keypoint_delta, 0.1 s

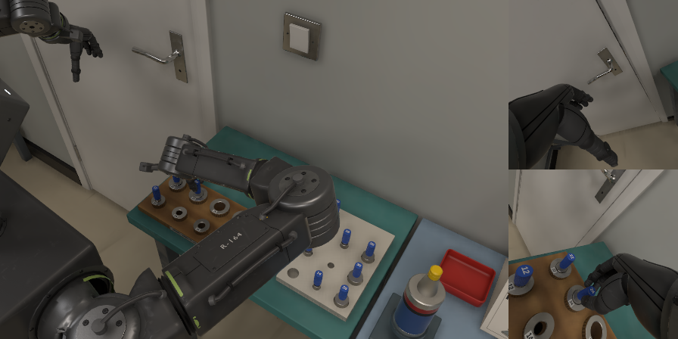R -135 780 707, 0 100 0, 19 0 98, 13, tips 13 24 104, 20 49 105, 5 51 105, -8 35 47, -18 35 42. L -374 580 880, 0 100 -1, -25 -1 -97, 81, tips 13 10 103, 18 -89 104, 3 -90 105, -11 -90 102, -24 -88 86. Base. Camera 846, 0 72 69, 100 0 0

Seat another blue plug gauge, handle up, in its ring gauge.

R510464490498499484504499514t500493500i500509500m500508500r500499505l500498504 L500500500499499499499499499 B500500500
